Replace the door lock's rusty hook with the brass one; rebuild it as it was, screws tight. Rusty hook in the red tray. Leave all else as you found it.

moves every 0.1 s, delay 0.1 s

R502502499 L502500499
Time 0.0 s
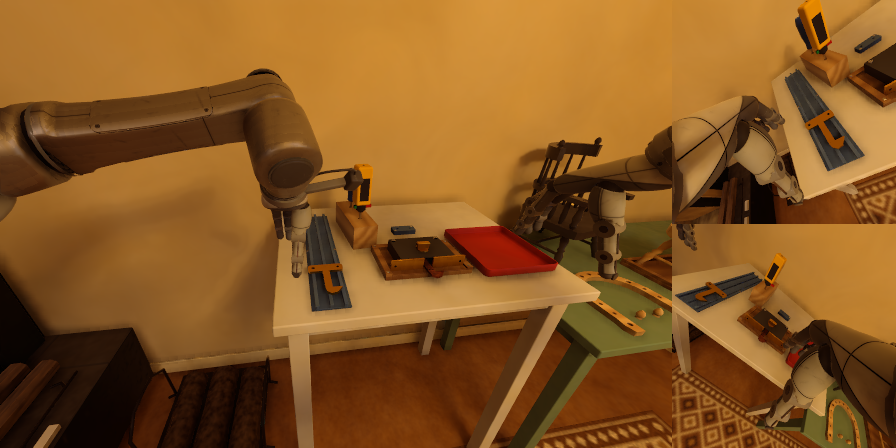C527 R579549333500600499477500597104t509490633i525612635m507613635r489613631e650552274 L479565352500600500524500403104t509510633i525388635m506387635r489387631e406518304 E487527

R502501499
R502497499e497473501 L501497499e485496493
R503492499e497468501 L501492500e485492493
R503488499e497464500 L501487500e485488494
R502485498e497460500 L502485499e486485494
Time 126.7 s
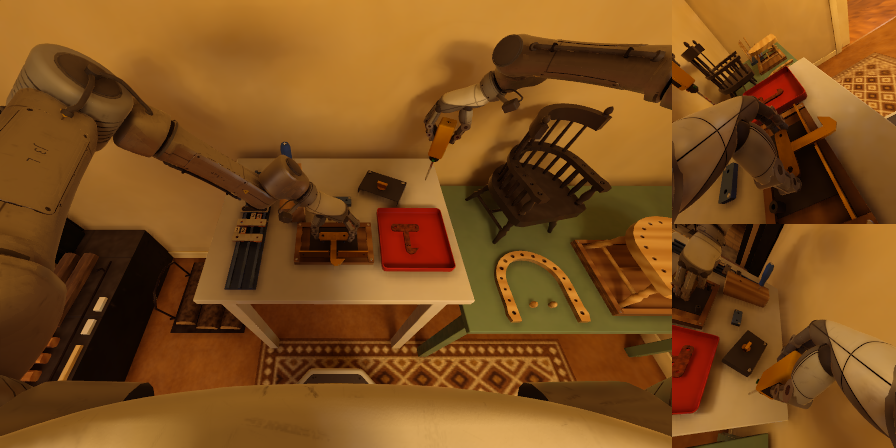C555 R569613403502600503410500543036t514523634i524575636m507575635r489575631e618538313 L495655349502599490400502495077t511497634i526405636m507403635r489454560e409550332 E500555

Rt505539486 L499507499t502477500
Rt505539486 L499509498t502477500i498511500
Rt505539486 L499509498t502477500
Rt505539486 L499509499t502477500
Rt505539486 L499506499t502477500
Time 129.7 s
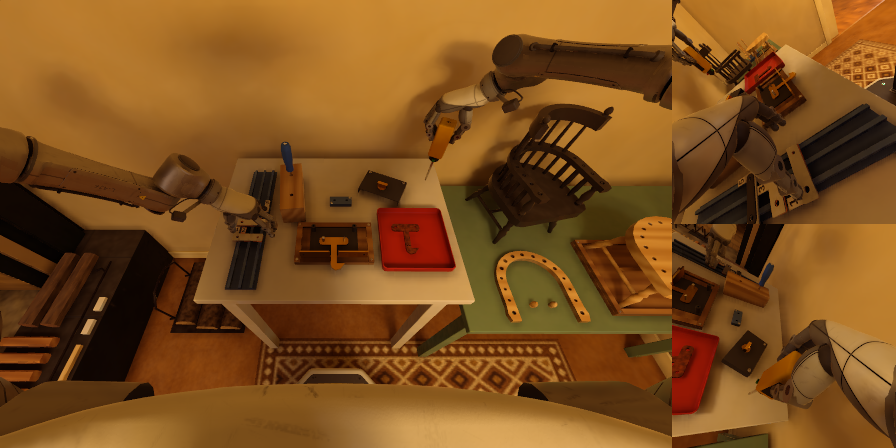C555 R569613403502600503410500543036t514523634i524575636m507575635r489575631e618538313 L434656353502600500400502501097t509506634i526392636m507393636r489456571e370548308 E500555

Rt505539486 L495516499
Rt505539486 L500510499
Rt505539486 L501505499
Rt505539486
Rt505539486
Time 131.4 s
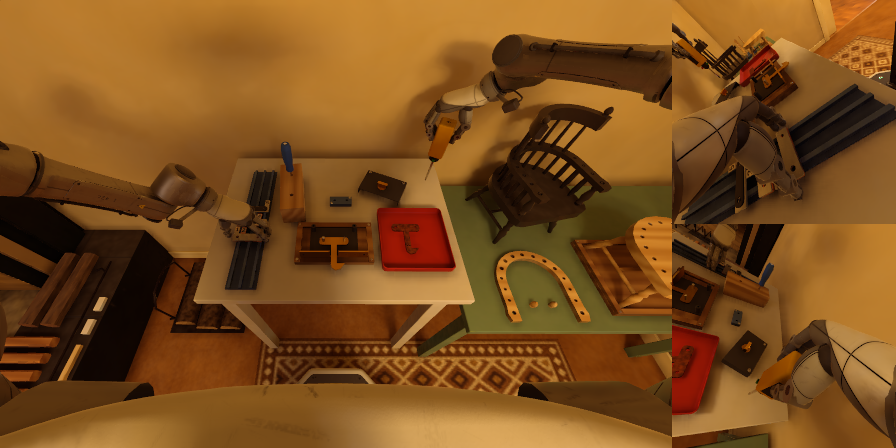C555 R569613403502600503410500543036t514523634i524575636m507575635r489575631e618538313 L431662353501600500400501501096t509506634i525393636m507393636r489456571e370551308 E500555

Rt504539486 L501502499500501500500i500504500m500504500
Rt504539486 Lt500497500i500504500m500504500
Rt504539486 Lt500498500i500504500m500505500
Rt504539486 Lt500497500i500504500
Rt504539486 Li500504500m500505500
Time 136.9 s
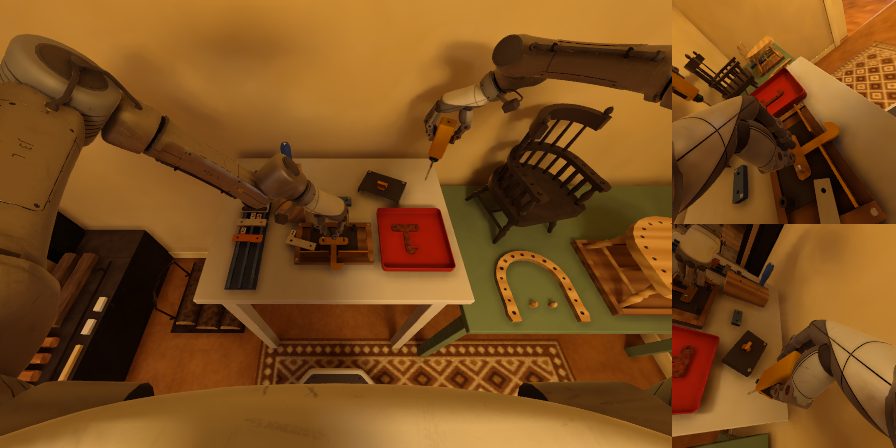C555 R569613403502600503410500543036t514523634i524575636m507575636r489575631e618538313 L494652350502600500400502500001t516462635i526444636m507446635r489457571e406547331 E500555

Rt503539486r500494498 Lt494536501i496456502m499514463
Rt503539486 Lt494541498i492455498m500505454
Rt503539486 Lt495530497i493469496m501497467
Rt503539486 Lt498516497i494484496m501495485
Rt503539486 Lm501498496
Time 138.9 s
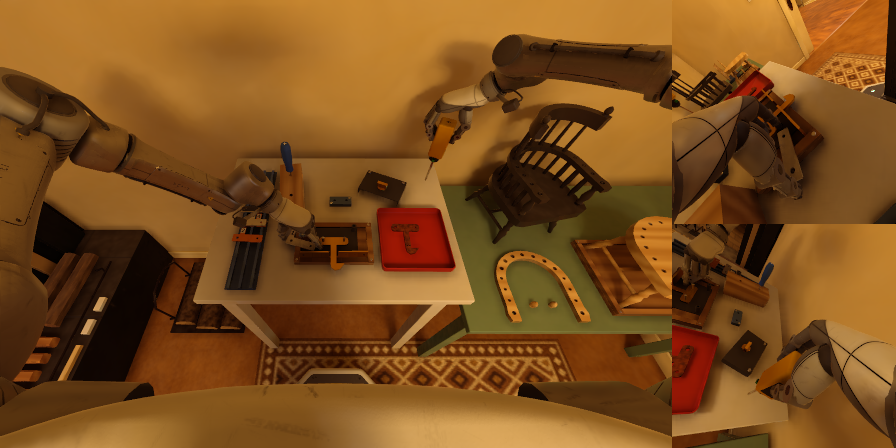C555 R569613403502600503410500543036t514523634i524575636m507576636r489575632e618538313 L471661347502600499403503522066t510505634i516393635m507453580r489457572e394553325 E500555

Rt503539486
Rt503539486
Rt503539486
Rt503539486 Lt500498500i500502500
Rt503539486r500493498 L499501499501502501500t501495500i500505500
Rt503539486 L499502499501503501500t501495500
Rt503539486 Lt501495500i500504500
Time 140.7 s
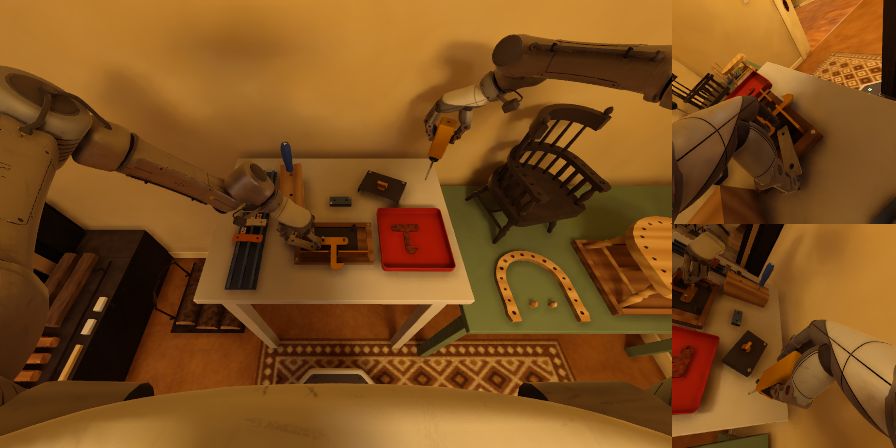C555 R569613403502600503410500543036t514523634i524575636m506575635r489575631e618538313 L471661348502600499403502525055t511496634i516397635m507453574r489457566e394553326 E500555

Rt503539486 L499494499t500492500m500500497r500499497
Rt503539486 L499486499t500492500m500500497r500499497
Rt503539486 L500479499t500491500i500509500m500500497
Rt503539486 L503477499500499501500t500492500i500507500m500499497r500499498
Rt503539486r500494498 L517481500500494500500t500492499i500507499
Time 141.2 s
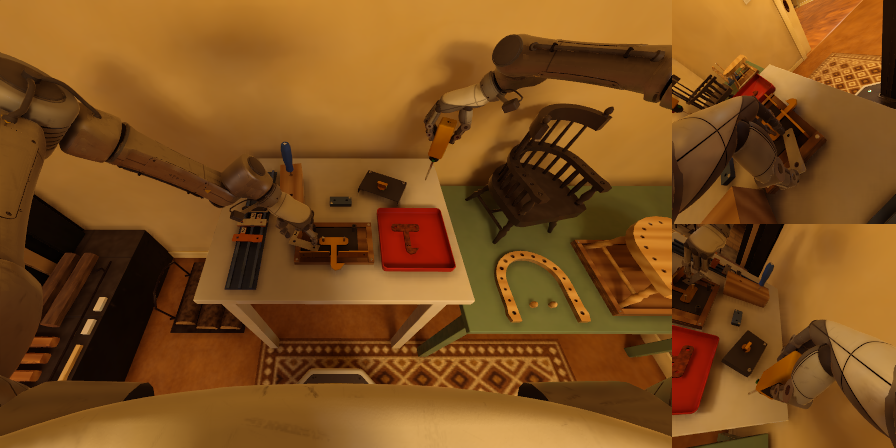C555 R569613403502600503410500543036t514523634i524575636m506575635r489575631e618538313 L472653348501600500403501524038t513486634i517411636m507452569r489455562e394545326 E500555

R499499498t503539486 L524490501500491500500t500501500i500497499m500501511r500501510
Rt503539486 L516497500500494500500t500500501i499498499m500501512
Rt503539486 Lt500499501i499501500
Rt503539486 Lt501498500i500505500
Rt503539486 Lt500497499i500505500
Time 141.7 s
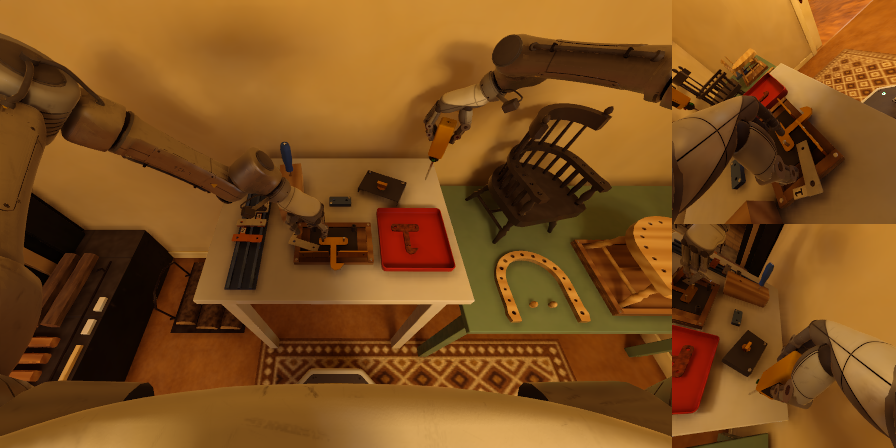C555 R568613403502600503410500543036t514523634i524575636m506575635r489575631e618538313 L478651348501600500401501516033t513482635i516414635m507453580r489456571e397543327 E500555

Rt503539486 Lt500497500i500505500
Rt503539486 Lt500498500i500505500
Rt503539486 Lt500498500i500505500
Rt503539486 Lt500497500i500505500
Rt503539486 Lt501496500i500505500
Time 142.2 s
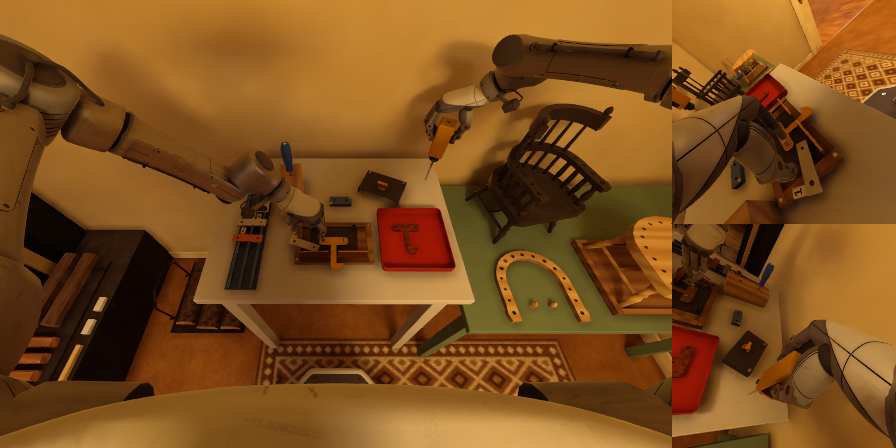C555 R569613403502600503410500543036t514523634i524575636m506575635r489575631e618538313 L478651348501600500401501516026t514479634i516421635m507453580r489456571e397544327 E500555

Rt503539486 Li500505500
Rt503539486 Lt501496500i500505500
Rt503539486 Lt501496500i500505500
Rt503539486r500495499 Lt501496500i500505500
Rt503539486m500488496 Lt501496500i500505500
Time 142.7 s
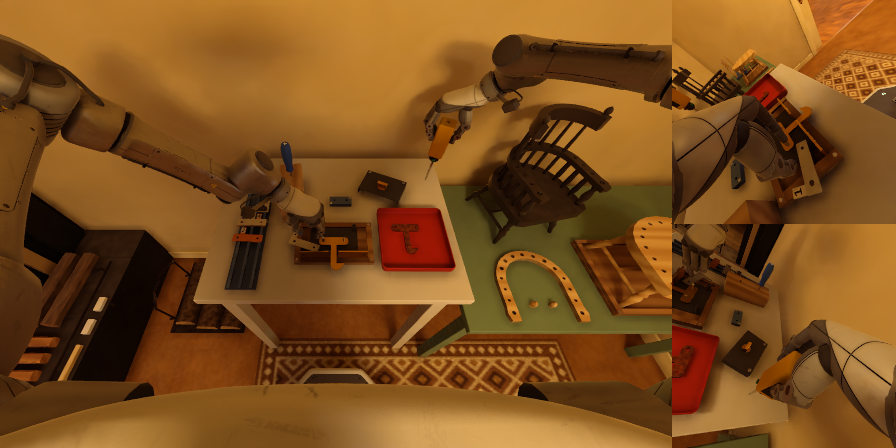C555 R569613403502600503410500543036t514523634i524575636m506575635r489575631e618538313 L478651348501600500401501516017t515474634i516427635m507453580r489456571e397544327 E500555

Rt503539486 Lt501496500i500505500
Rt503539486 Lt500496500i500505500
Rt503539486 Lt501496500i501505500
Rt503539486 Lt501496500i501506500
Rt503539486 Lt501496500i501505500
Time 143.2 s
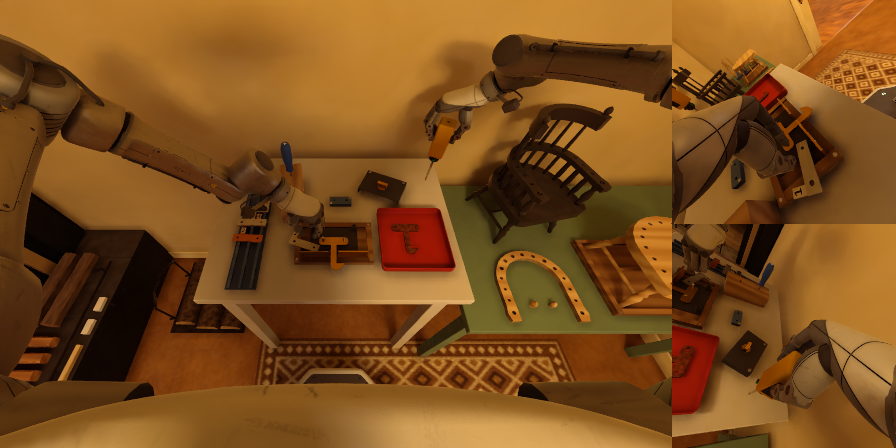C555 R569613403502600503410500543036t514523634i524575636m507575636r489575631e618538313 L478651348501600500401501516007t516467634i517436636m507453580r489456571e397544327 E500555

Rt503539486 Lt501496500i500505500
Rt503539486 Lt500496500i500505500
Rt502539486 Lt501496500i501506500
Rt502539486 Lt501496500
Rt502539486 Lt501496500
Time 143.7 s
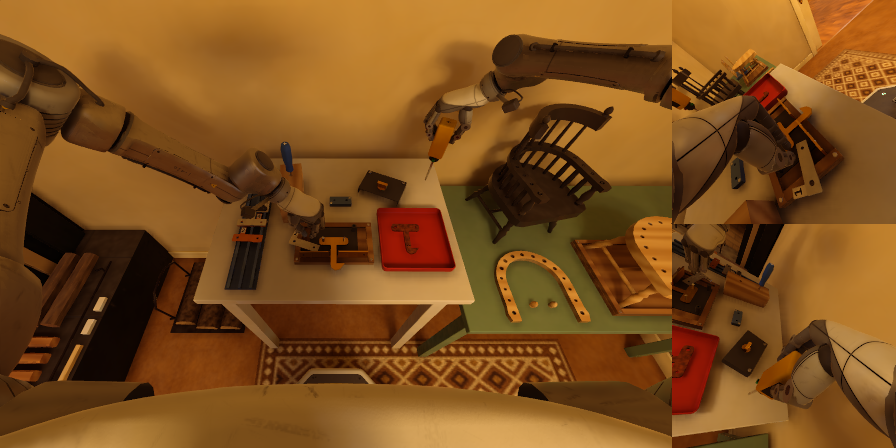C555 R569613403502600503410500543036t514523634i524575636m507575636r489575631e618538313 L478651348501600500401501516000t516462634i518443636m507453580r489456571e397544327 E500555

Rt502539486 Lt500500501i499497501
Rt502539486 Lt498514503i498480503
Rt502539486 Lt495530502i497460502
Rt502539486 Lt494537500i499450498
Rt502539486 Lt495536496
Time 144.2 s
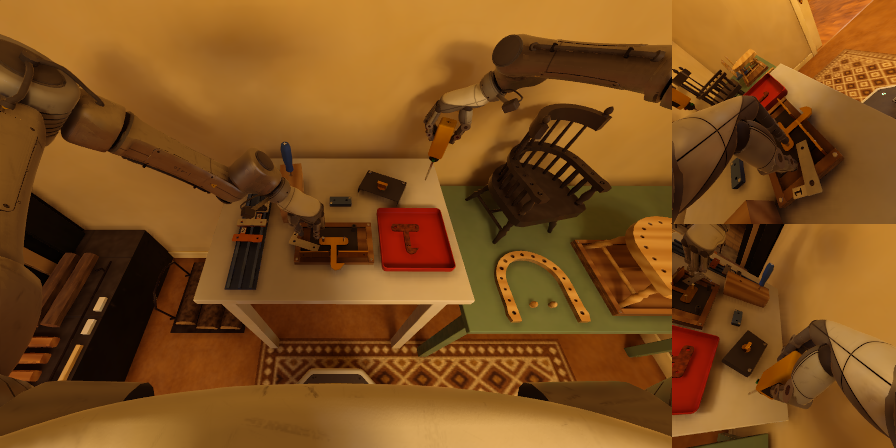C555 R569613403502600503410500543036t514523634i524575636m507575636r489575631e618538313 L478651348501600500401501516027t513479637i516419639m507453580r489456571e397544327 E500555

Rt502539486
Rt502539486 Lt498513497i500490497
Rt502539486
Rt502539486 Lt500499500i500498499
Rt502539486 L499500499500498500500t501493501i500503500
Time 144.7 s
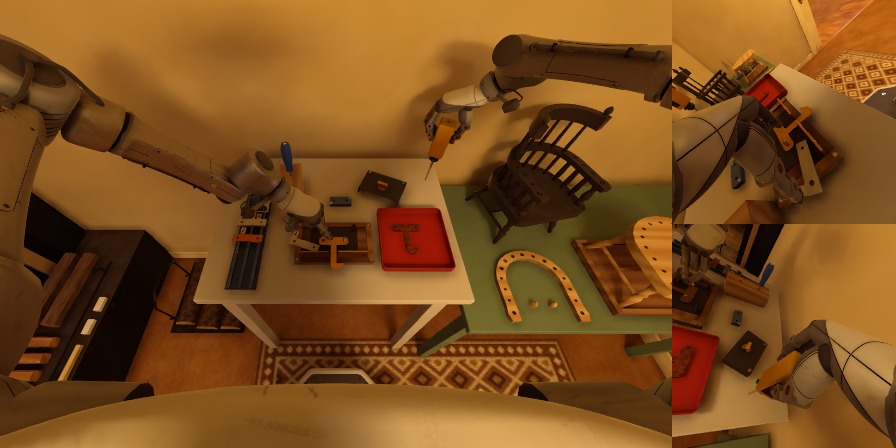C555 R569613403502600503410500543036t514523634i524575636m507575636r489575631e618538313 L478651348501600500401501516072t509510633i516391635m507453580r489456571e397544327 E500555

Rt502539486 L499500499500495500500t502490501i500506500
Rt502539486 L498501499500490500500t502489500i500506499
Rt502539486 L497501498500487500500t502489500i500505499
Rt502539486 L496501498500485500500t502490496i500506499
Rt502539486 L496501498501485500500t502490493i499508496
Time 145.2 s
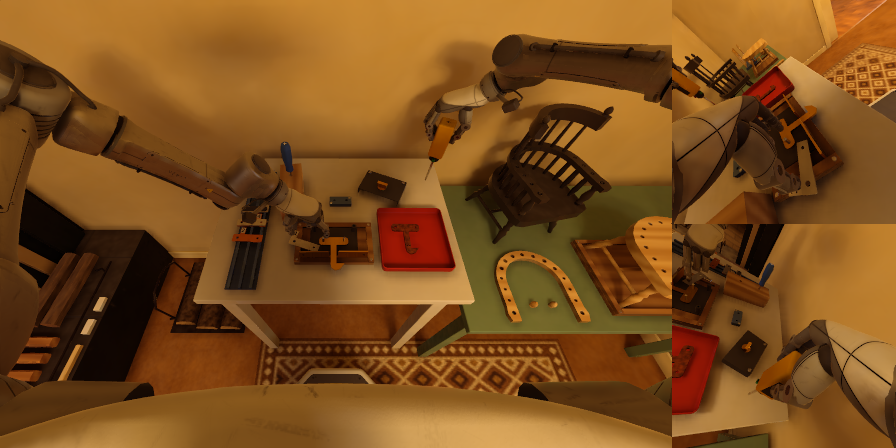C555 R569613403502600503410500543036t514523634i524575636m507575636r489575631e618538313 L477651348501600499400501502051t511494634i517401636m507453580r489456571e394544326 E500555

Rt502539486 L496501498501484500500t503490490i500510493
Rt502539486 L497501498500484500500t502490491i500510490
Rt502539486 L497501498500484500500t502490495i500510492
Rt502539486 L497501499500484500500t502492498i501510495
Rt502539486 L496501499500485500500i501510498
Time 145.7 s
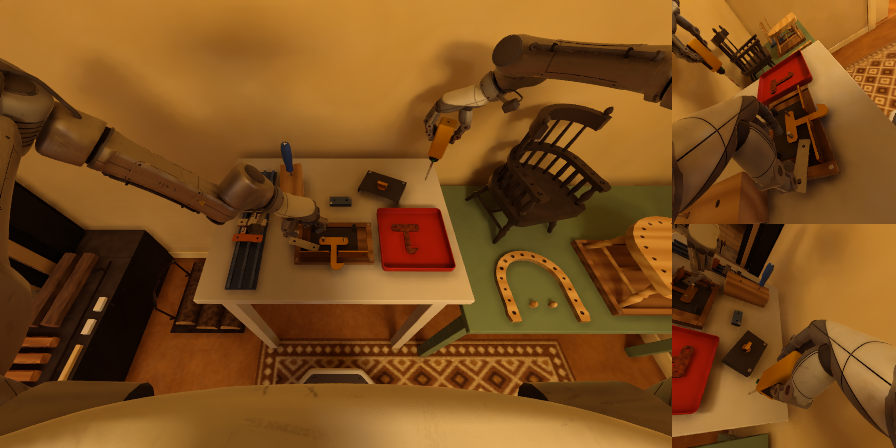C555 R569613403502600503410500543036t514523634i524575636m507575636r489575631e618538313 L476651348501600500405501470025t515477622i516419624m507453580r489456571e388545323 E500555

Rt502539486 L496501498500485500500i500503499
Rt502539486 L497501498501484500500t500498500i500503500
Rt502539486 L497500498501484500500t498508503
Rt502539486 L497501498500485500500t499502500i501507499m500500498r500500498
Rt502539486 L497501498500485500500t500498499i500502500m499500500r500501500
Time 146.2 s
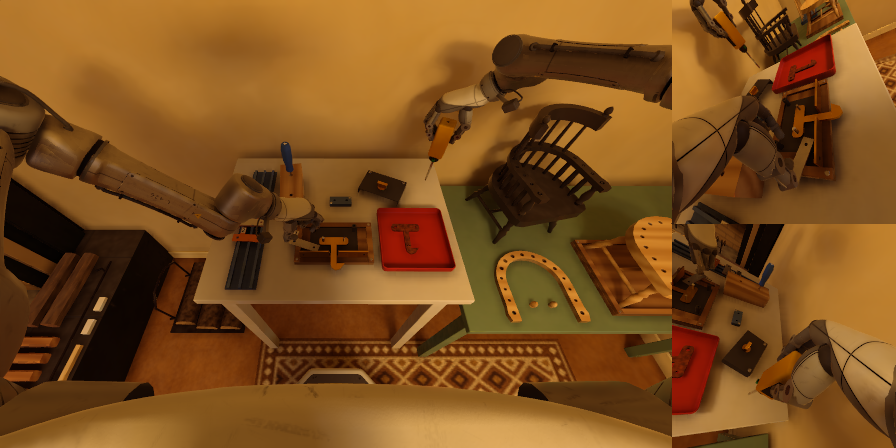C555 R569613403502600503410500543036t514523634i524575636m507575636r489575631e618538313 L474651348501600500417500445024t515479624i517426623m507453580r489456571e385548320 E500555

Rt502539486 L497501498501484500500t500501499m500500501e500497500
Rt502539486 L497501498501484500500t500496499i500503499m500500499r500500499
Rt502539486 L497501498500485500500i500499500m500500501r500499500
Rt502539486 L497501499500485501500t500498500i500501500
Rt502539486 L497501498500484501500t500498500i499497501r500500501
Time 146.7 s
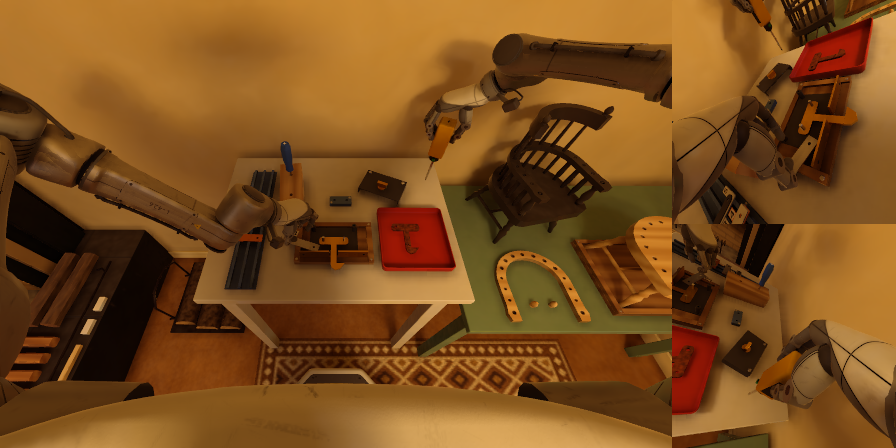C555 R569612403502600503410500543036t514523634i524575636m507575636r489575631e618537313 L473651347500600500435500424018t516474622i518427623m507453580r489456571e385551320 E500555

Rt502539486 L497501498500484500500t501498500i500499500
Rt502539486 L497501498500484500500i500499500
Rt501539486 L496501499501485500500
Rt501539486 L496501498501485501500
Rt501539486 L497501498500484501500
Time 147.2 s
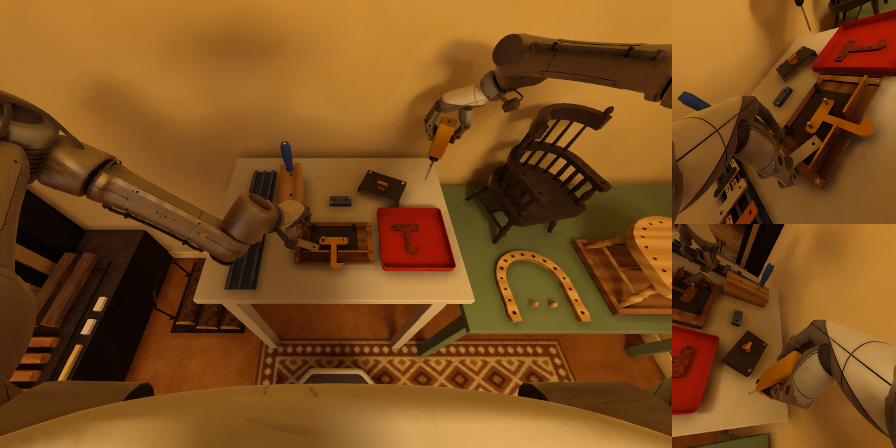C555 R569612403502600503410500543036t514523634i524575636m507575636r489575631e618537313 L471651347500600500459500409017t516473622i518426623m506453581r489456571e385555320 E500555

Rt501539486 L498501498500484500500e508500505
Rt501539486 L498502498500486500500
Rt501539486 L497508499501489500500
Rt501539486 L498516499500494501500
Rt501539486 L499521499
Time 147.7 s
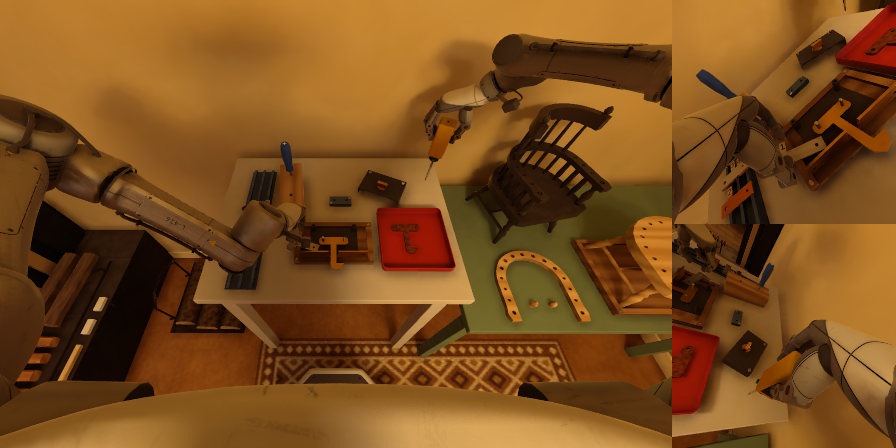C555 R569613403502600503410500543036t514523634i524575636m507575636r489575631e618538313 L470654347500600500480500402017t516473622i518426623m506453581r489456571e388560322 E500555

Rt501539486 L499521499
Rt501539486 L499518499501500500500e502507500
Rt501539486 L500513499e503503501
Rt501539486 L499508499e501499501
Rt501539486
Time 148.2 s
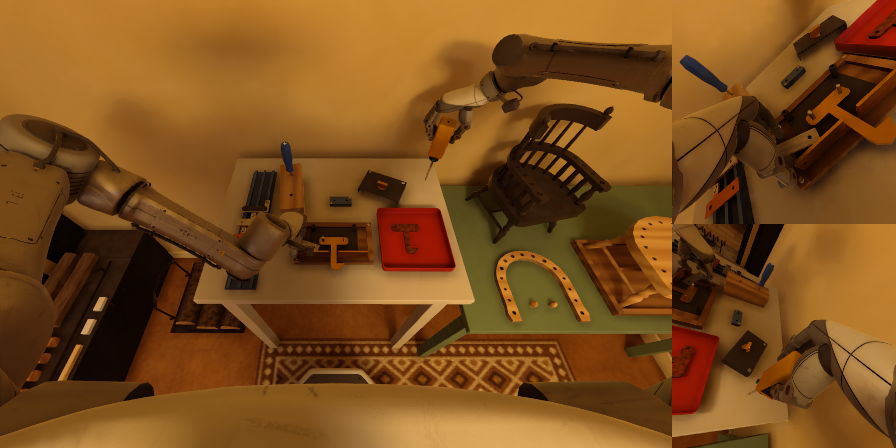C555 R569613403502600503410500543036t514523634i524575636m507575636r489575631e618538313 L470662347499600500481500402017t516473622i518426623m506453581r489456571e390566321 E500555

Rt501539486
Rt501539486
Rt501539486 L500501499
Rt501539486
Rt501539486
Rt501539486
Rt501539486 L500502500500500499500
Rt501539486
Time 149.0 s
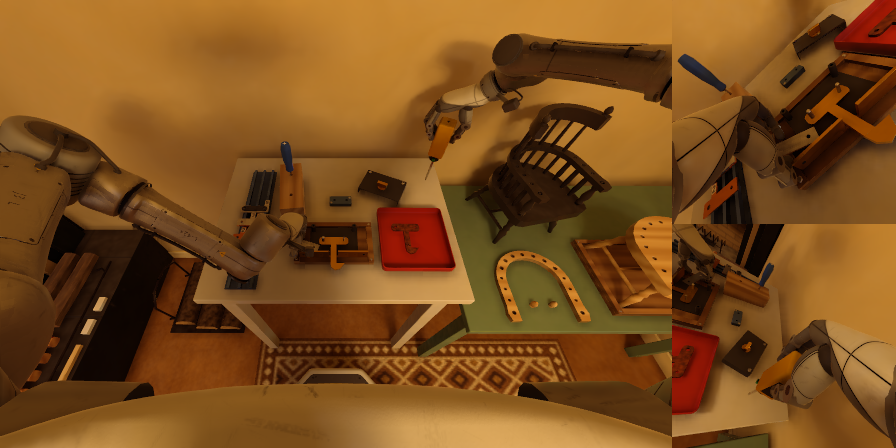C555 R569613403502600503410500543036t514523634i524575636m507575636r489575631e618537313 L470662347500600500481500402017t516473622i518426623m506453581r489456571e390566321 E500555

Rt501539486 L500502500
Rt501539486
Rt501539486
Rt501539486
Rt501539486
Rt501539486
Rt501539486i499477492
Rt501539486
Rt501539486 L498501499
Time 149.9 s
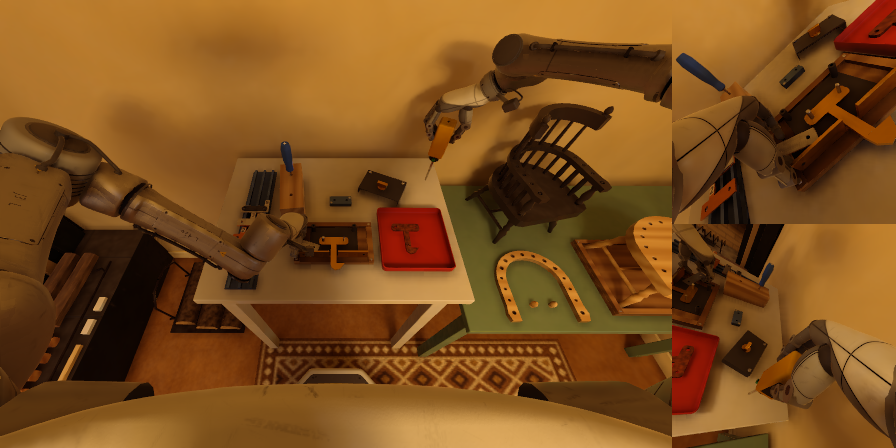C555 R569613403502600503410500543036t514523634i525575635m507575636r489575631e618537313 L471662347500600500481500402017t516472622i518426623m506453581r489456571e390567321 E500555

Rt501539486i497478493
Rt501539486i497478493
Rt501539486
Rt501539486
Rt501539486 Lt500498500i500502500
Rt501539486 Lt501496500i501505500
Rt501539486 L500501499
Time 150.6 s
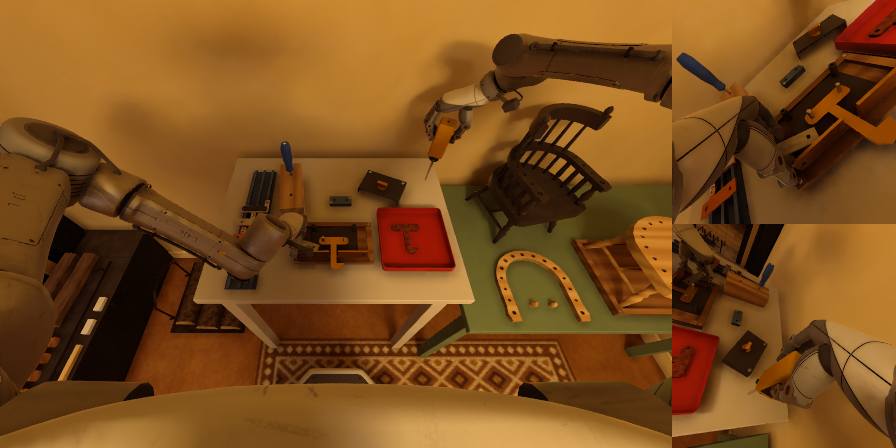C555 R569613403502600503410500543036t514523634i525575636m507575636r489575631e618537313 L470662347500600500481500402014t516471622i518428623m506453581r489456571e390567321 E500555

Rt501539486 Lt500496500i500505500
Rt501539486 Lt501496500i500505500
Rt501539486 Lt501496500i500505500
Rt501539486 Lt501496500i501505500
Rt501539486 Lt500497499i500503498m500500499
Rt501539486 Lt500496499i500505498m500500497r500500498
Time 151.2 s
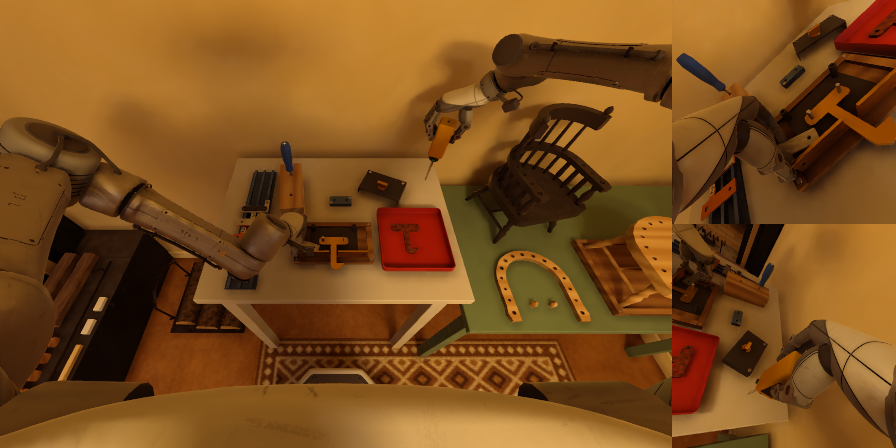C555 R569613403502600503410500543036t514523634i525575636m507575636r489575631e618537313 L471662347500600500481500402007t517467622i518433624m507453580r489456571e390567321 E500555

Rt501539486 Lt501494498i501506497r500500497
Rt501539486 Lm500500497r500500497
Rt501539486 Lt500493498i501507497m500500497r500500497
Rt501539486
Rt501539486 Lt500491498i501509497m500500497r500499497
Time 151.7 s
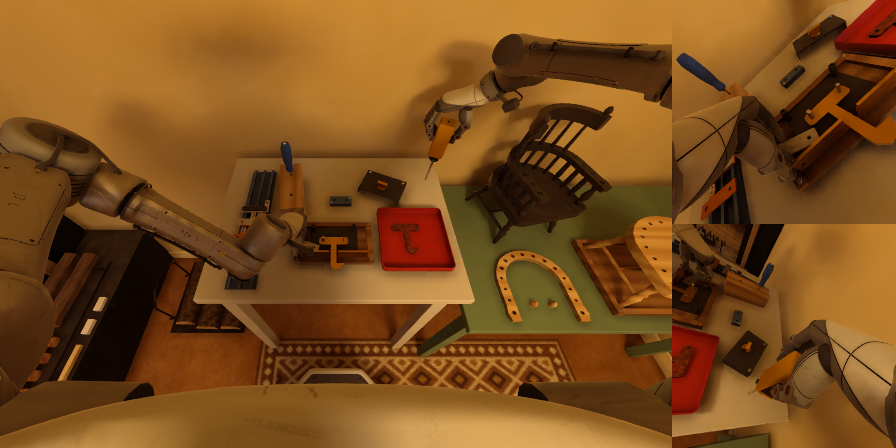C555 R569613403502600503410500543036t514523634i525575636m507575636r489575631e618537313 L471662347500600500481500402007t517466622i518433624m507453576r489456567e390567321 E500555

Rt501539486
Rt501539486 Lt501490497i502510496m500500497r500499497
Rt501539486 Lt501489496i502511495m500500497
Rt501539486r501494499 Lt501488496i502512495m500500497r500499497
Rt501539486 Lt501488496m500499497
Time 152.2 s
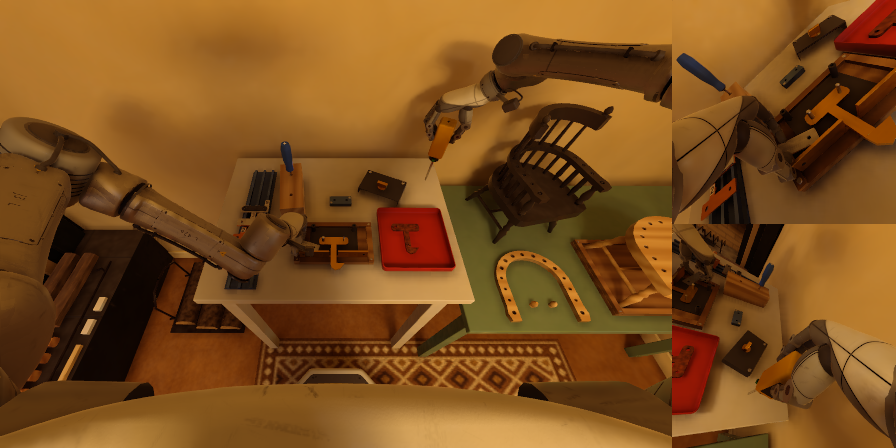C555 R569613403502600503410500543036t514523634i525575636m507575636r489575631e618538313 L471662347500600500481500402007t517466622i518433624m507453571r489455563e390567321 E500555

Rt501539486 Lt501487496i502513494r500499498
Rt501539486 L499500499t501487496m500499498
Rt501539486 L499497499t501487496r500499499
Rt501539486 L499494499t501487495
Rt501539486 L499492499t501487495
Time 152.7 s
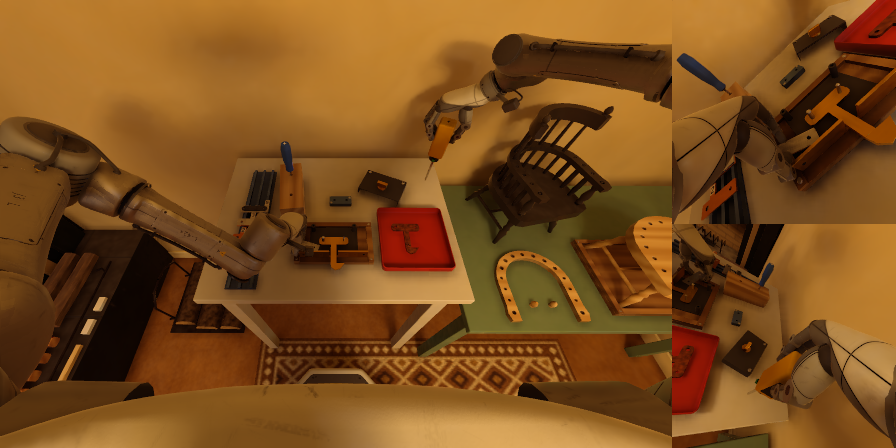C555 R569613403502600503410500543036t514523634i525575636m507575636r490575632e618537313 L471661347500600500481500402008t517466623i518433624m507452568r489454561e390566321 E500555

Rt501539486 L499490499t501487495
Rt501539486 L500484499t501487495e499480503
Rt501539486 L497480498500499500500t501487495e496476502
Rt501539486 L488479497500497500500t501487496e489476497
Rt502539486r500493498 L475484495500495499500t501487496e479480489
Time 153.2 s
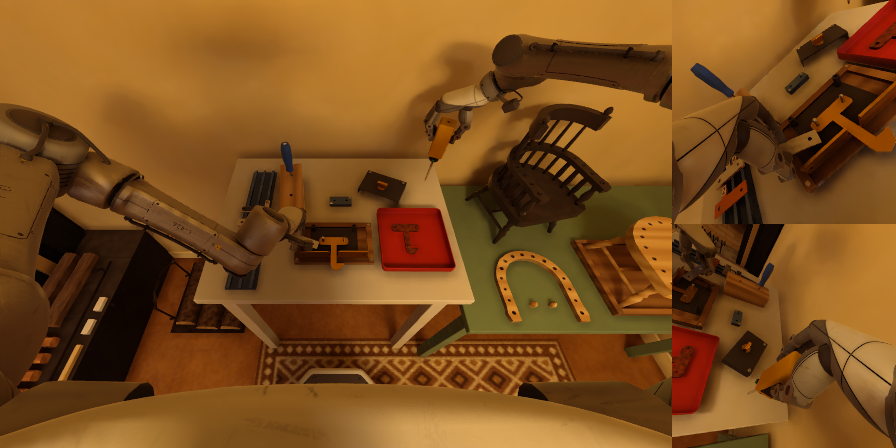C555 R569613403502600503410500543036t514523634i525575636m507575636r490575632e618538313 L470654347500600500482500402008t517466622i518433624m507452568r489453561e387560321 E500555

Rt502539486 L459492494500492499500t501487496e469485480
Rt502539486 L448501494500489498500t501487495e462490472
Rt502539486r500494498 L443507494500488498500t501487495e460493467
Rt502539486 L443510492501488498500t501487495e463493466
Rt502539486 L444513490501488499500t501487495e468494467
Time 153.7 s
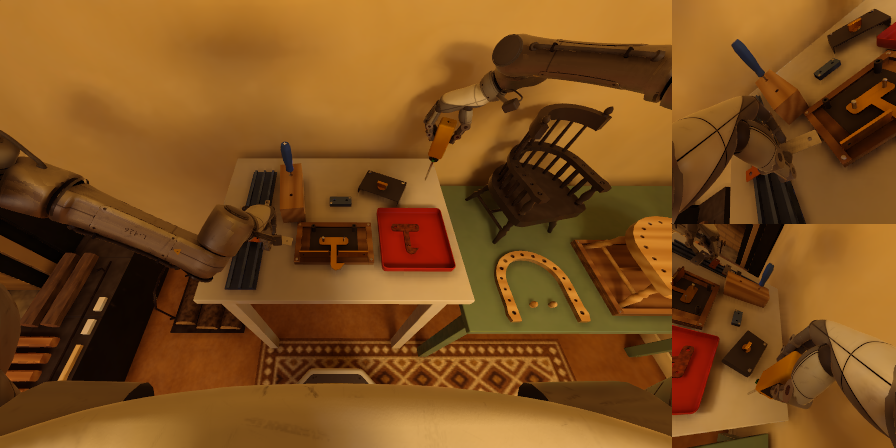C555 R569613403502600503410500543036t514523634i525575636m507575636r489575631e618538313 L450651345503600500496500400008t517466623i518433624m507452568r489453561e373557310 E500555

Rt502539486 L451515488500489499500t501487495e474496470
Rt502539486 L467519487500492499500t501487495e482502478
Rt502539486 L483520487t501487495e493507489
Rt502539486 L494517491t501487495
Rt502539486 L499511494500499500500t501487495
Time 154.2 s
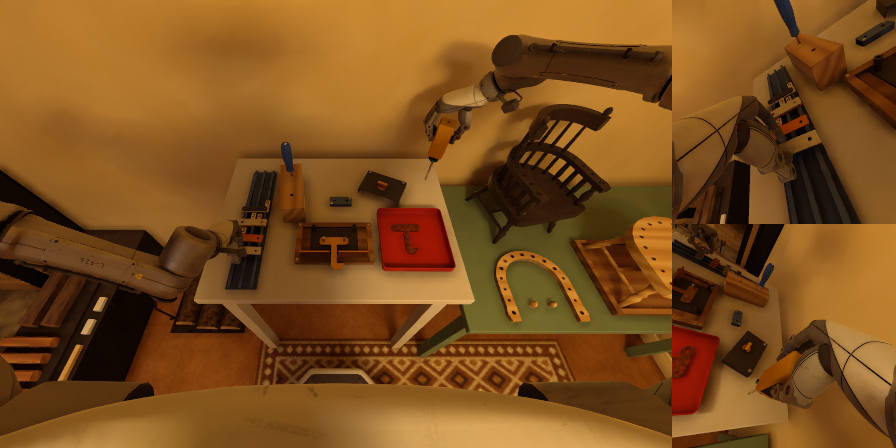C555 R569613403502600503410500543036t514523634i525575636m507575636r489575631e618538313 L429661339505600502512501401008t517466623i518433624m507452568r489453561e361560297 E500555

Rt502539486r500495499 L501505497t501487495
Rt502539486 L500502498500500500500t501487495
Rt502539486 L500501499t501487496
Rt502539486r500494499 Lt501487496
Rt502539486 Lt501487495
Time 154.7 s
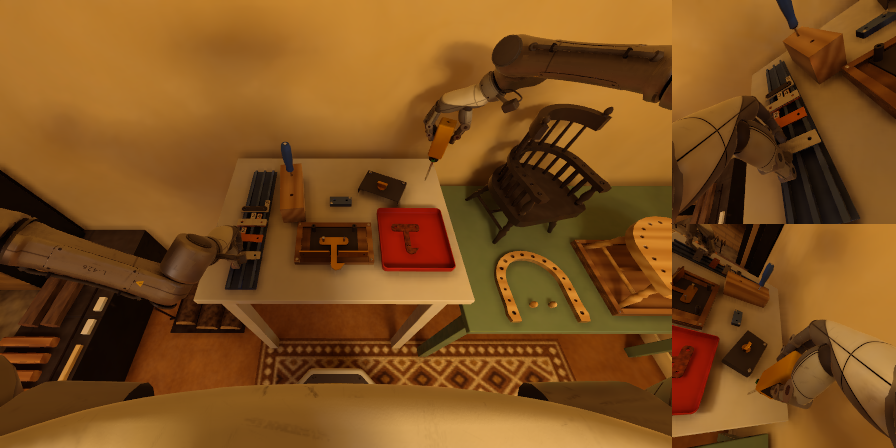C555 R569613403502600503410500543036t514523634i525575636m507575636r489575631e618538313 L429663338505600501513501401008t517466623i518433624m507452568r489453561e361561296 E500555

Rt502539486 Lt501487495
Rt502539486 Lt501487495
Rt502539486 Lt501487495
Rt502539486 L500501499t501487495
Rt502539486 L500503499t501487495
Rt502539486 L500505499t501487495
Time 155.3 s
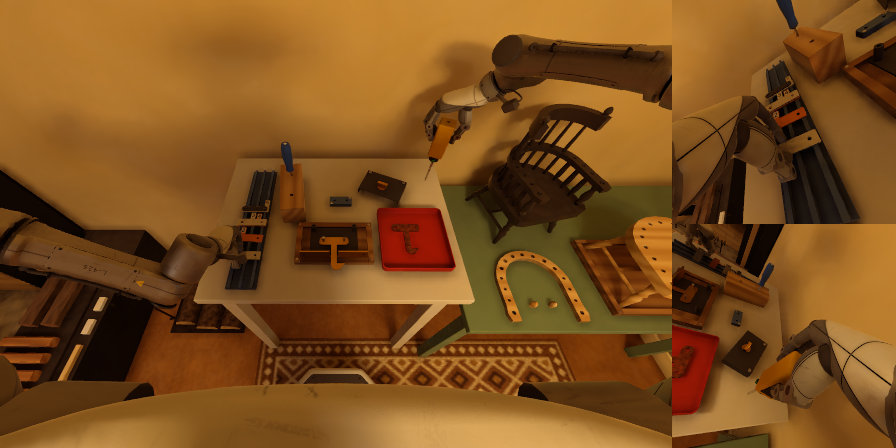C555 R569613403502600503410500543036t514523634i525575636m507575636r489575631e618538313 L429663338505600501512501401008t517466623i518433624m507452568r489453561e361562296 E500555

Rt502539486 L500505499t501487495
Rt502539486 Lt501487495
Rt502539486 Lt501487495
Rt502539486r500493498 Lt501487496
Rt503539486 Lt501487496
Rt503539486 Lt501488496i502511495
Rt503539486r500494498 Lt500495498i501505498
Rt503539486 L500500499t500501500i500499500
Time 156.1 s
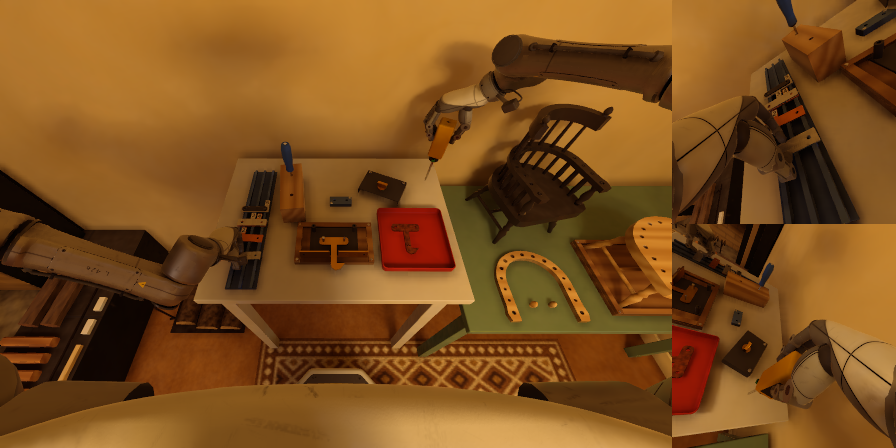C555 R569613403502600503410500543036t514523634i525575636m507575636r489575631e618538313 L429664338505600501512501401008t517466623i518433624m507452568r489453561e361562297 E500555

Rt503539486 L500499499
Rt503539486 L500498498t500501500
Rt503539486 L500494498t500502500i500497500m500501502r500501502
Rt503539486r500495499 L500489498t499505500i499494500m500501506r500502505
Rt503539486 L500486499t499506500i499494500m500502508r500503507
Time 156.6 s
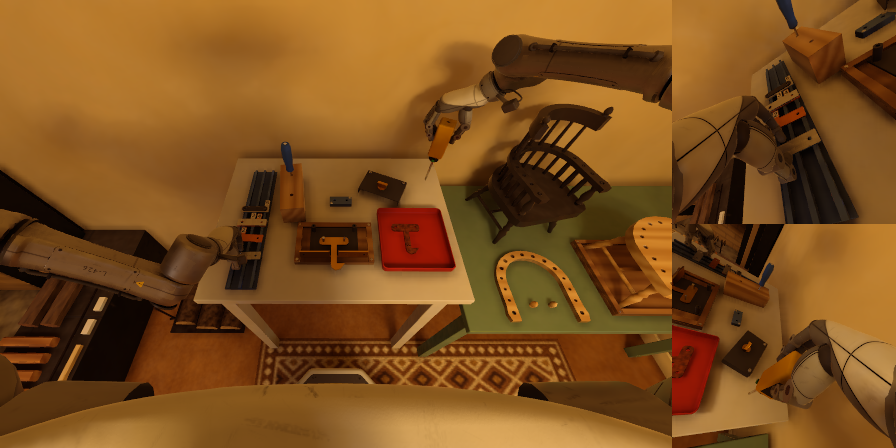C555 R569613403502600503410500543036t514523634i525575636m507575636r489575631e618538313 L429661338505600502512501401011t516469623i518430624m507453571r489455563e361561296 E500555

Rt503539486 L499485500m500501508r500502507
Rt503539486r500494499 L499490500m500500506r500501505
Rt503539486 L500496500r500500503
Rt503539486 Lr500500502
Rt503539486
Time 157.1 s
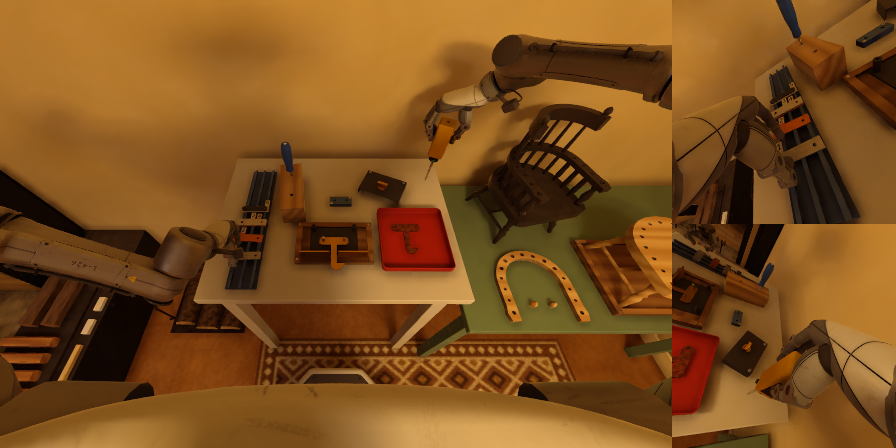C555 R569613403502600503410500543036t514523634i525575636m507575636r489575631e618538313 L429657338505600501512501401018t516473623i517426624m507453579r489457571e360558295 E500555

Rt503539486
Rt503539486 Lt500501501i500497502m500500502
Rt503539486 Lt498509507i501487509m499498517
Rt503539486 Lt495522512i503474512m498481541
Rt503539486 Lt494530509i507469507m499448550
Rt503539486r501493498 Lt495526503i506477501m501445536
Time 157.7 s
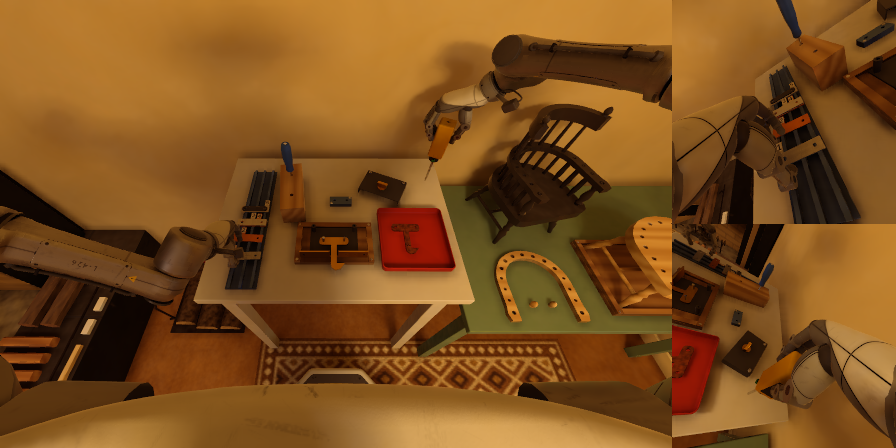C555 R569613403502600503410500543036t514523634i525575636m507575636r489575631e618538313 L429657338505600501512501401060t511493634i520399636m505435621r489457571e360558295 E500555

Rt503539486 Li505489499m502454514
Rt503539486 Li503496500m502477502
Rt503539486r500494498 Lt500503499
Rt503539486 Lt500499500i501503501m500501500
Rt503539486 L500500498500502500500t500497501i500502501m500501500e500492501
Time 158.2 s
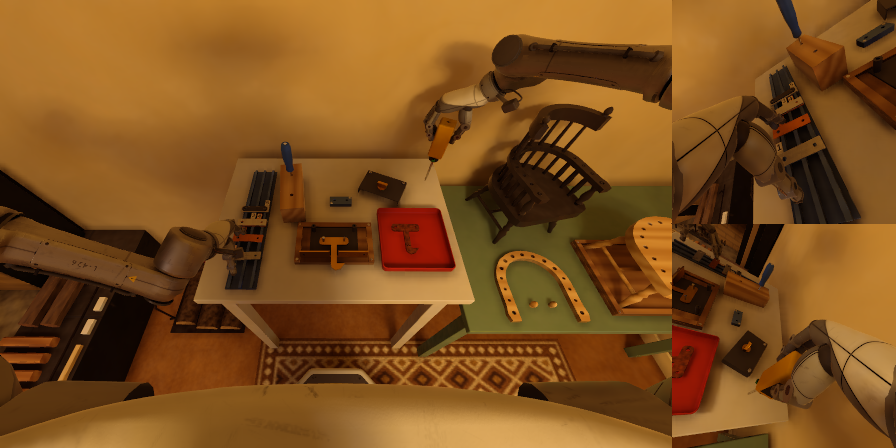C555 R569613403502600503410500543036t514523634i525575636m507575636r490575631e618538313 L429657338505600501512501401104t509509633i526390636m507388636r489457571e360558295 E500555

Rt503539486 L500500498500505500500t500492502i500501500m500503500r500500499e499490500
Rt503539486r500495499 L500501497501510500500t500498500i500499499r500500501e497489497
Rt503539486 L500501496501514500500i500501500m500499500r500500501
Rt503539486 L501501496500517500500t500496500i500502501m500503500r500500499
Rt503539486r500494499 L502501496500519500500t500501500i500502500m500502500r500500499
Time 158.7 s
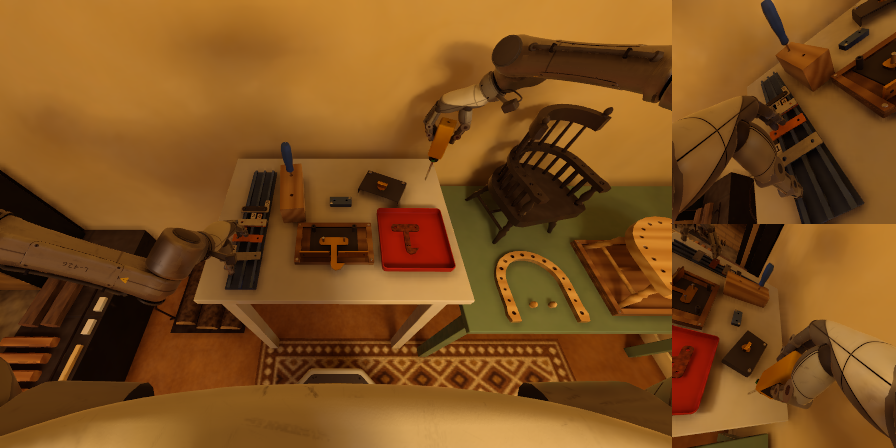C555 R569613403502600503410500543036t514523634i525575636m507575636r489576631e618538313 L429657337505600501493501400097t510504634i526391636m507390636r489457572e358555293 E500555

Rt503539486 L502501496501520500500t500502500i500501500m500501500
Rt503539486m499487495 L502501496501519500500i500501499m500500499r500500501
Rt504539486 L501501498501519500500m500500499e497485497
Rt504539486 L501500499500519500500i500498499
Rt504539486 L501501500500519500500m500500501
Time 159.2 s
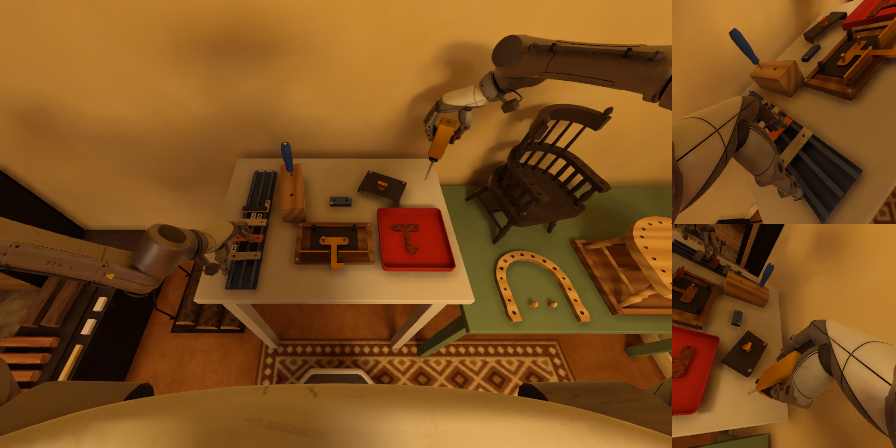C555 R569613403502600503410500543036t514523634i525575636m506575635r489575631e618538313 L430657336504600501459502409095t509506634i525397638m507393635r489457571e356551291 E500555

Rt504539486 L501501500500519500500m500500501
Rt504539486 L500501500500519500500i500497499
Rt504539486 L500500500501519500500i500497499
Rt504539486 L501501500501519500500i500497499
Rt504539486 L501502500500519500500i501492497
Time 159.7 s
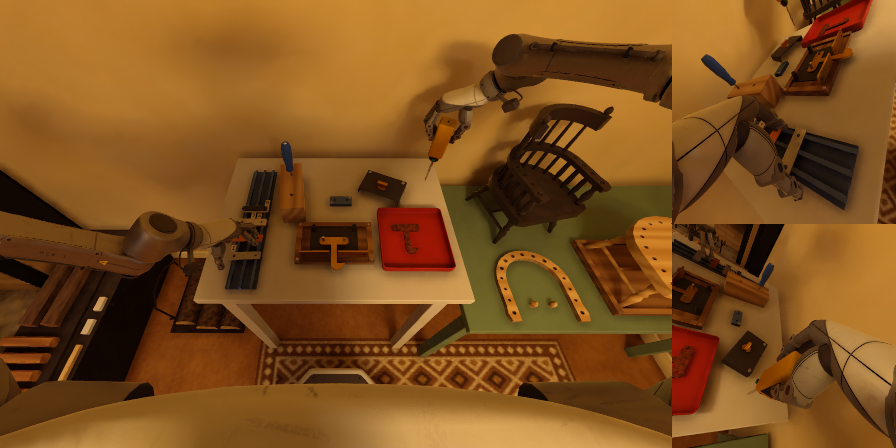C555 R569613403502600503410500543036t514523634i525575636m506575635r489575631e618538313 L431657337503600500433503426093t509506634i525401638m507392636r489457572e355550289 E500555

Rt504539486 L501501500500520500500i500497499
Rt504539486 L501500500500520500500i501492497
Rt504539486 L500501500500519500500i500497499
Rt504539486 L501501500501519500500i500497499
Rt504539486 L501501500501519500500i500497499
